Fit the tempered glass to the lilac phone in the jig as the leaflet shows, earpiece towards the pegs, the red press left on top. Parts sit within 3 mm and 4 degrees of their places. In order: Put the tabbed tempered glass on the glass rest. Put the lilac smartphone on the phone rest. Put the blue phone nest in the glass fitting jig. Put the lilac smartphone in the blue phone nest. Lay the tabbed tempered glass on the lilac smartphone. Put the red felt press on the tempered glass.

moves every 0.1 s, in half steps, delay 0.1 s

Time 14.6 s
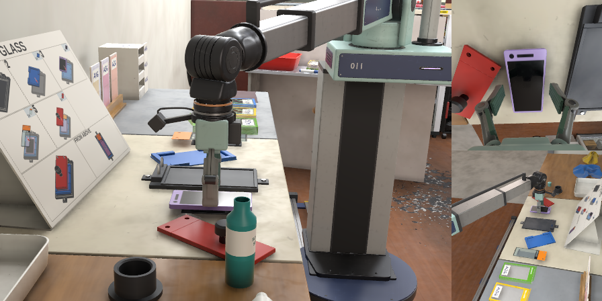C517 R497589470500600500504500600082e510531491

R499438578500482500500
R498458613500476500500
R497478635500474500500
R497492647500474500500
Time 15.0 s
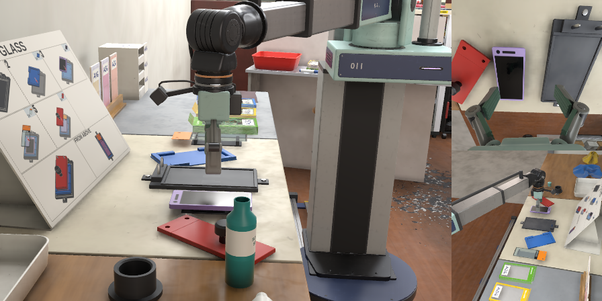C517 R497580483500600500494500600096e510522501

R498498651500472500500
R498500651500472500500
R498500651500472500500
R498500651500474500500
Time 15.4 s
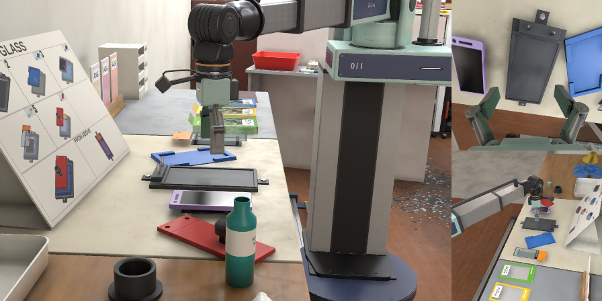C517 R496579507500600500479500598096e511521524

R498500649500474500500
R499502645500474502500
R500506631502476502500
R500516610502480502500
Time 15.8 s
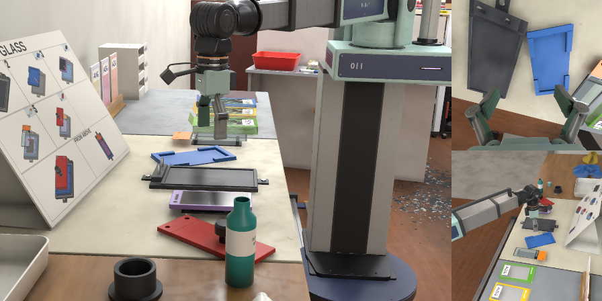C517 R495579531500600499464501593096e512521547

R500524582502484500500
R499532553500488500500
R500530529500492500500
hold
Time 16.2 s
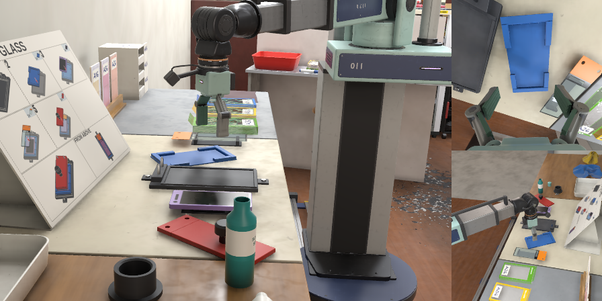C517 R495583544500600499456501590096e513524561

hold
hold
hold
R498518502
R498536502
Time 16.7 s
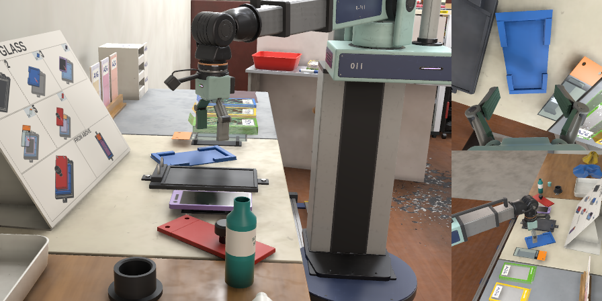C517 R495585545500600500455500589096e513526562

R498552502500498500500
R498554500
R500546500
R500534500500500500500
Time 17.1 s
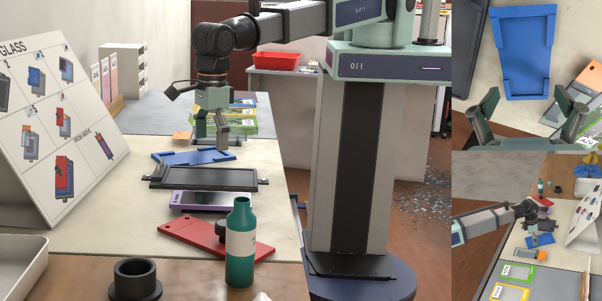C517 R495592545500600500454500589096e513532563

R500522500
hold
hold
hold
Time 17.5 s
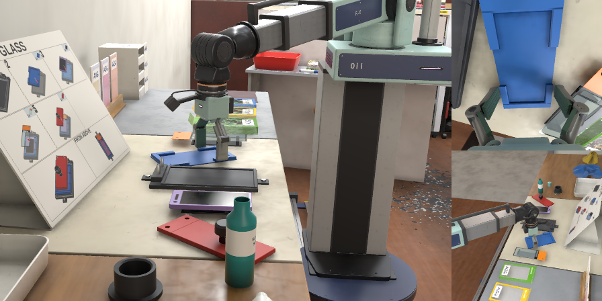C517 R495596545500600500454500589096e513535562

hold
R500500500500500500487
hold
hold
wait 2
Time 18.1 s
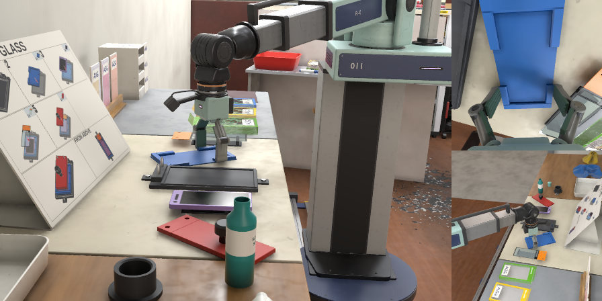C517 R495596545500600500454500589092e513536562

hold
R500494500
R500480500
R502460498500504500500
R502442491500508500500
R508438470500516500500
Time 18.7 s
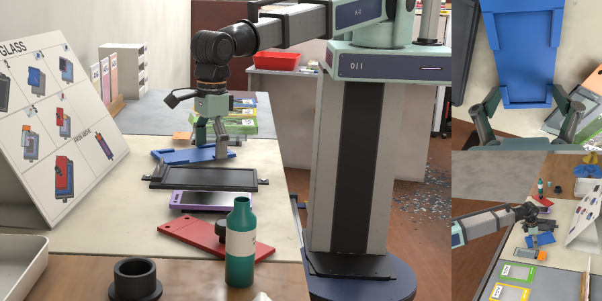C517 R495594545500600500455500589092e513533562

R516446438500526500500
R526460405500536500500
R531478381500542500500
R535490372500544500500
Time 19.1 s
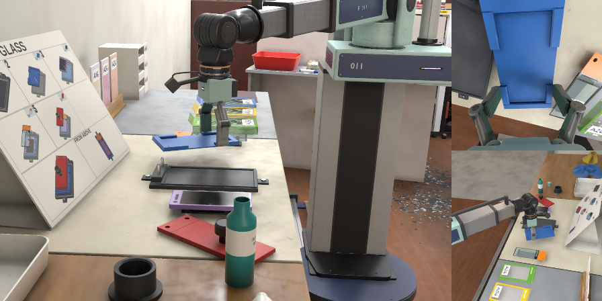C517 R497585537500600500466500594092e514526555

R536498374500542500500
R532500385500538500500
R527502401500532500500
R523504420498526500500
